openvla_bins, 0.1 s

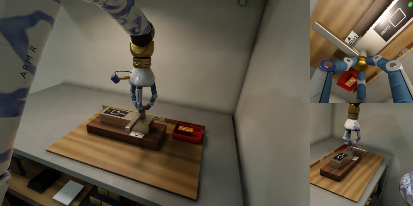R -47 15 590, -3 90 43, 15 -42 90, 19, tips 0 -17 145, 15 9 146, -15 9 146. Camera 411, 4 -90 -43

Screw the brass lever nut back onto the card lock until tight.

128 128 128 127 167 148 7 128 128 128 128 128 128 128 128 128
